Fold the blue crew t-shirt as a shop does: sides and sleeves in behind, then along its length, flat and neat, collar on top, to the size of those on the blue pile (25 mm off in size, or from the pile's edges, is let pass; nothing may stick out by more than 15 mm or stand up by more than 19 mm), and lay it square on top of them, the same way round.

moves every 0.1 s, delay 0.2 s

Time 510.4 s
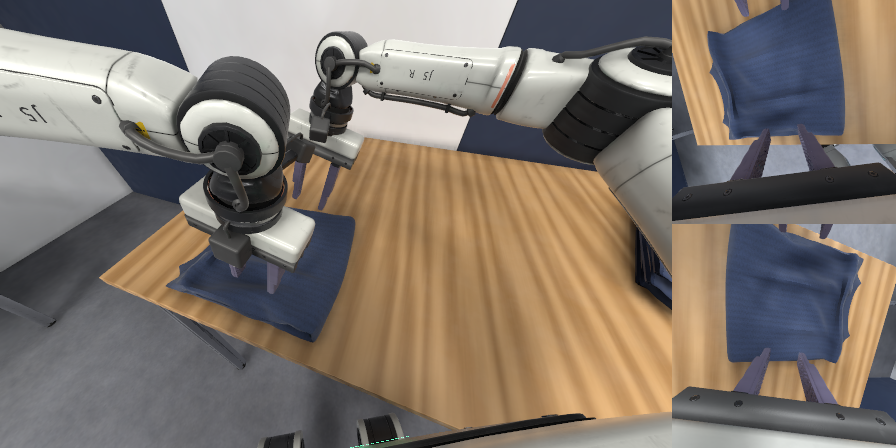C545 R494583350475597505409475532050e576521310 L476583300479597513591524468051e417505284 E492545

R523510491498500495500 L525510492499501495500
R522510492498500495500 L523510492498500495500
R521509493498500496500 L521509493498500496500
R518509493498500496500 L519509494499500496500
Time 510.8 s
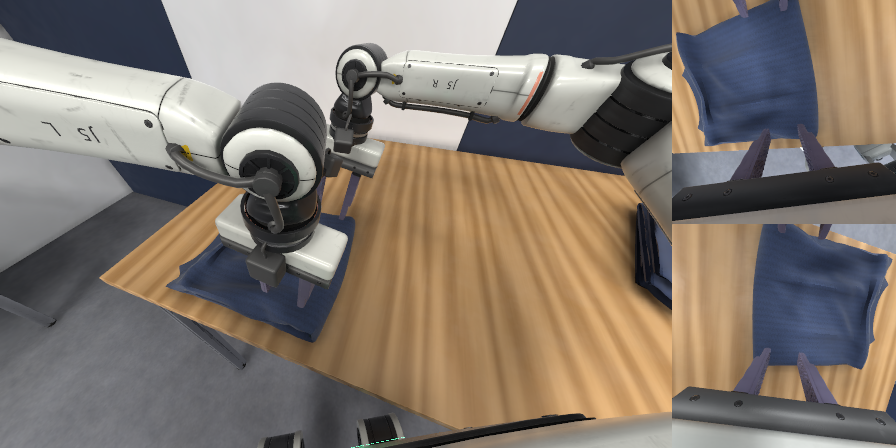C545 R504587346483598501407483533050e582522309 L487587297486598510593517467051e423508287 E492545

R516509494499500496500 L516509495499500497500
R513507495499500497500 L513507495499500497500
R511505497499500498500 L511506496
R506503498 L506504498500500499500
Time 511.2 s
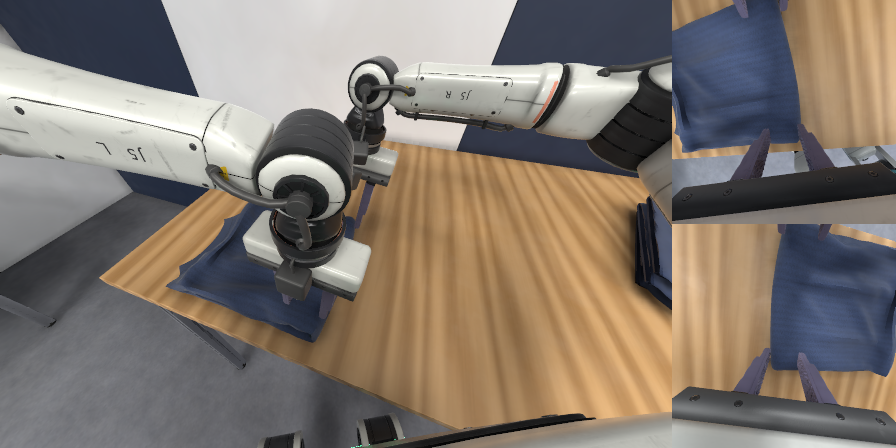C545 R512591343488599499407489534050e587523308 L495591294491599509593512466051e427510289 E492545

L502501499500500499500
hold
R500500500 L500500500
R500501500
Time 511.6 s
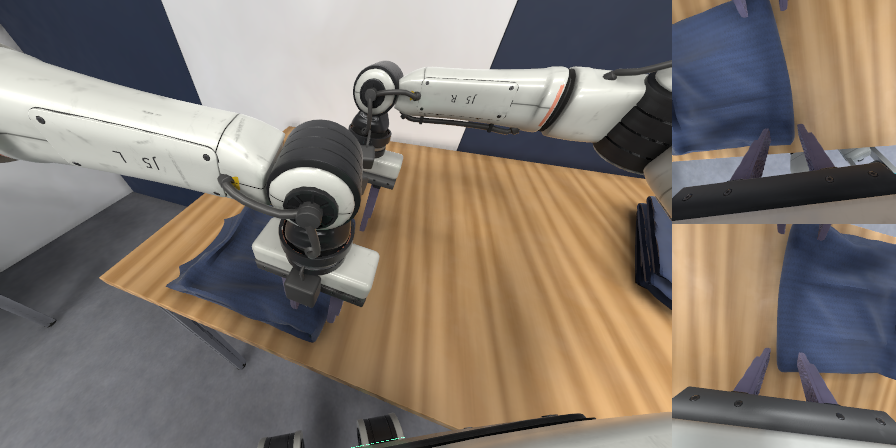C545 R513592342489599499406490533050e587523308 L496592293492599509594511467051e428511290 E492545

R499504501 L500504501
R498508501 L500508501
R498511501 L500510500
R498512501 L499511499
R498511500 L500511500
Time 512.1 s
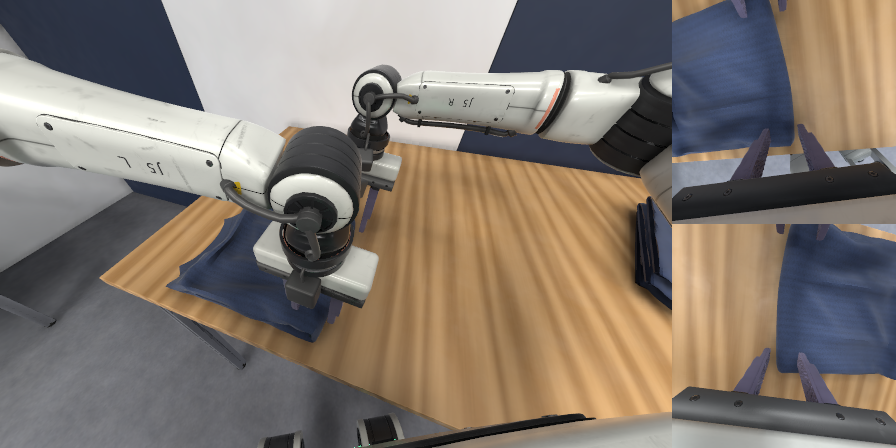C545 R513594343489599499406490533050e587524309 L496594294492599509594511467051e428512291 E492545

R499509500 L500512500
R500507500 L500512500
R500507500 L500511500
R500509500 L500511500
